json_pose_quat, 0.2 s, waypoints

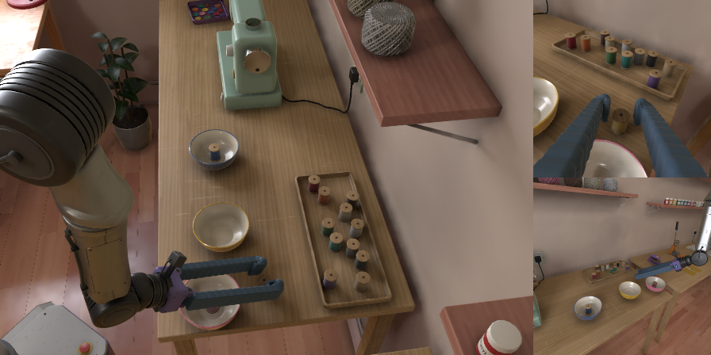R 512 -603 61, 74 -30 -60, -37 -93 1, 46. Camera 8 -950 1129, 54 37 -75, 57 -82 1
{"arm": {"position": [0.512, -0.603, 0.061], "rotation": [0.088, 0.878, -0.169, 0.439], "gripper": 0.046}}

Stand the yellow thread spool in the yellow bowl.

{"arm": {"position": [0.512, -0.603, 0.060], "gripper": 0.024}}
